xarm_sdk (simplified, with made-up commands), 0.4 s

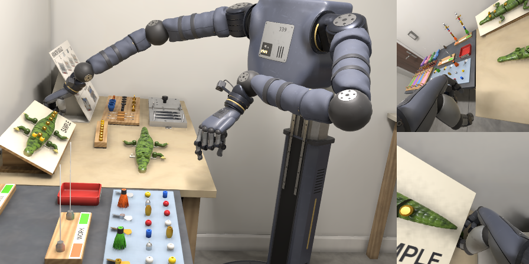R 612 -600 16, 4 5 -100, 77 -63 0, 8, tips 15 30 124, 15 62 126, 6 43 74, -10 40 66, -21 39 59. L 420 100 103, 0 0 -100, -100 0 0, 34, tips 15 -13 124, 15 -80 125, 6 -43 74, -10 -41 66, -21 -39 60. Base. Camera 1177 1020 527, -58 -76 -29, -81 59 9
right.set_servo_cartesian([612.0, -599.9, 15.6, -179.8, -3.7, 50.7])
right.set_gripper_position(71)
right.move_thumb(14.8, 29.8, 124.5)
right.move_index(15.1, 62.5, 126.0)
right.move_middle(6.1, 43.3, 74.0)
right.move_ring(-9.9, 40.4, 65.6)
right.move_little(-21.4, 38.8, 59.4)
left.set_servo_cartesian([420.5, 99.6, 103.1, 179.9, 0.0, -89.9])
left.set_gripper_position(301)
left.move_thumb(15.3, -12.7, 124.2)
left.move_index(15.1, -80.2, 125.5)
left.move_middle(6.3, -43.2, 73.9)
left.move_ring(-9.8, -40.6, 66.2)
left.move_little(-21.1, -39.0, 59.5)
base.move(0.0, 0.0, 0.0)

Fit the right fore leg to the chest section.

right.set_servo_cartesian([611.9, -600.1, 15.8, -179.8, -3.7, 50.7])
right.set_gripper_position(0)
right.move_thumb(14.8, 33.0, 124.6)
right.move_index(15.5, 55.6, 125.3)
right.move_middle(5.7, 43.7, 73.9)
right.move_ring(-9.9, 40.4, 65.8)
right.move_little(-21.1, 39.0, 58.6)
left.set_servo_cartesian([420.4, 99.6, 103.2, 179.9, 0.0, -89.9])
left.move_thumb(15.0, -12.5, 124.1)
left.move_index(14.7, -80.4, 125.4)
left.move_middle(6.3, -43.7, 73.4)
left.move_ring(-9.9, -40.6, 65.7)
left.move_little(-21.5, -38.7, 59.0)
